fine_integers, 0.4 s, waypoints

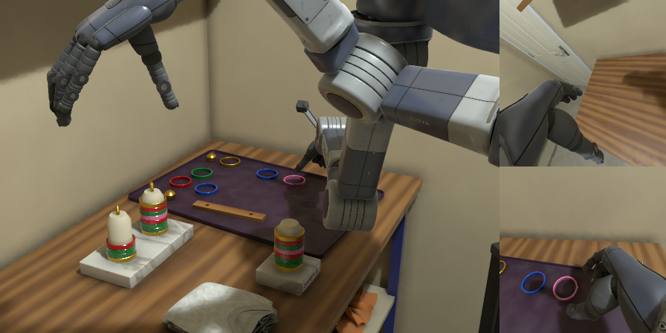R -16 -743 78, 34 -51 -79, -83 -56 0, 44, tips 15 6 125, 15 87 126, 6 44 74, -10 40 66, -21 39 60. L 513 -38 507, 0 0 -100, -100 0 0, 96, tips 15 12 123, 21 -106 124, 4 -106 125, -13 -107 122, -28 -104 102. Base. Camera 571 643 721, -27 -88 -40, -95 30 -1
-1570,-74275,7777,23929,-12774,8222,4380,1483,647,12482,1483,8694,12555,619,4359,7421,-987,4007,6615,-2150,3937,5963,51325,-3841,50732,22209,-22216,-50,9600,1509,1202,12308,2108,-10567,12423,400,-10621,12530,-1251,-10689,12155,-2812,-10439,10221,0,0,0

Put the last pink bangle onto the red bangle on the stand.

-194,-78460,1630,23865,-12873,8181,4413,1469,756,12484,1478,8635,12552,620,4360,7431,-987,3989,6548,-2105,3925,5910,51283,-3877,50749,22205,-22214,-42,9600,1509,1202,12308,2107,-10567,12423,400,-10621,12530,-1251,-10689,12155,-2812,-10439,10221,5,-6,-3
